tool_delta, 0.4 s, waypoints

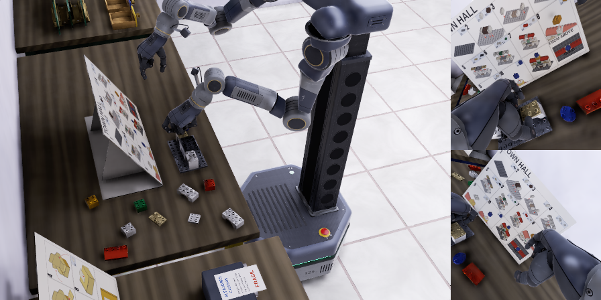R -237 1060 1503, 0 100 0, -80 0 -60, 35, tips 15 12 124, 15 81 126, 6 44 75, -9 40 66, -21 39 59. L -137 1179 1336, -2 99 13, 92 -3 38, 25, tips 15 -19 107, 16 -74 108, 6 -44 64, -10 -42 57, -22 -41 51. Base. Camera 1243, 1 69 73, 100 -1 0

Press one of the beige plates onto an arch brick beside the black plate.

R500500500500500500501t500499500i500500500m499500500r500500500l499500499 L500470500503485500509t500506503i499493503m500500510r500501508l501503508 B500500500
